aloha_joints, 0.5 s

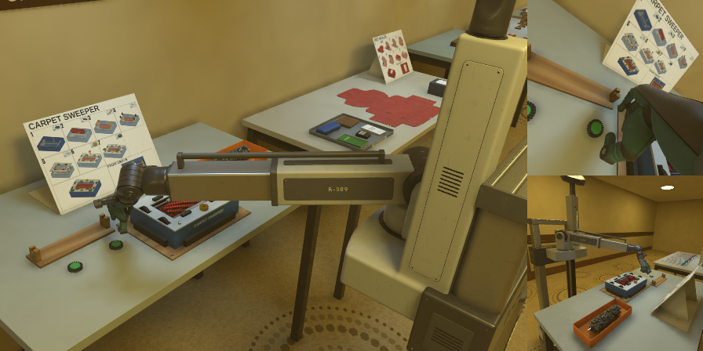R joints -34 83 230 -33 -63 64, 740 375 63, -1 0 -100, 94 -34 0, 22, tips 16 19 106, 16 77 105, 6 36 86, -9 31 78, -18 32 70. Torso joints 709. Base. Camera -285 1101 912, 52 -71 -48, -78 -62 8
[-0.599, 1.445, 0.230, -0.574, -1.108, 1.115, 0.24, 0.016, 0.019, 0.106, 0.016, 0.077, 0.105, 0.006, 0.036, 0.086, -0.009, 0.031, 0.078, -0.018, 0.032, 0.070, 0.709, 0.000, 0.000, 0.000]

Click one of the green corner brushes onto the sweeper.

[-0.601, 1.393, 0.239, -0.588, -1.059, 1.154, 0.25, 0.016, 0.018, 0.106, 0.016, 0.077, 0.106, 0.006, 0.037, 0.087, -0.009, 0.031, 0.077, -0.018, 0.033, 0.071, 0.710, 0.000, 0.000, 0.000]
